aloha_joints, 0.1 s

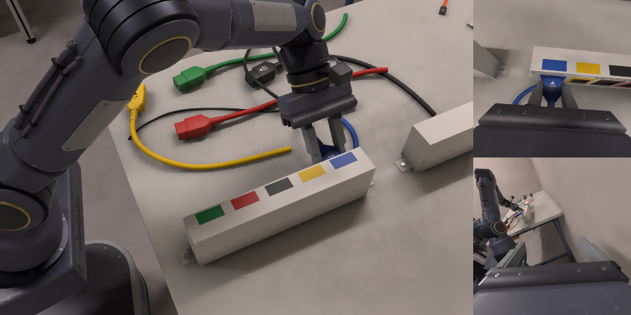R joints 2 27 -9 94 54 86 72, 458 -100 1037, -9 95 -29, 97 1 -25, 110. L joints 79 23 -39 87 62 78 53, 76 675 896, 61 11 -78, 19 -98 0, 33. Torso joints 438. Camera 491 443 1538, -57 11 -81, 23 97 -4
[1.381, 0.397, -0.675, 1.526, 1.080, 1.363, 0.921, 0.30, 0.040, 0.466, -0.163, 1.635, 0.942, 1.500, 1.265, 1.00, 0.438]

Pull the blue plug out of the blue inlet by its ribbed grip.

[1.416, 0.400, -0.685, 1.524, 1.074, 1.392, 0.895, 0.00, 0.040, 0.461, -0.163, 1.640, 0.941, 1.500, 1.262, 1.00, 0.438]
